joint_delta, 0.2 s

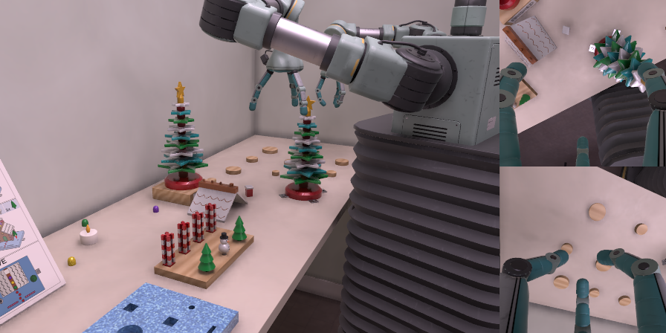R joints 106 45 -101 87 -115 111 86, 547 -297 220, 0 0 -100, -16 99 0, 42, tips 0 -29 146, 25 15 146, -25 14 147. L joints 113 38 -93 118 -105 112 -29, 402 149 274, -1 0 -100, 30 -95 0, 142, tips 0 81 147, 71 -41 146, -71 -41 146. Torso joints 330. Base. Camera -307 996 455, 67 -68 -30, -71 -70 1

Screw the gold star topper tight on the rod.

R500500500499500500499499t500500500i499500500m501500500 L482427501447490486525500t500500500i500500500m500500500 B500500500
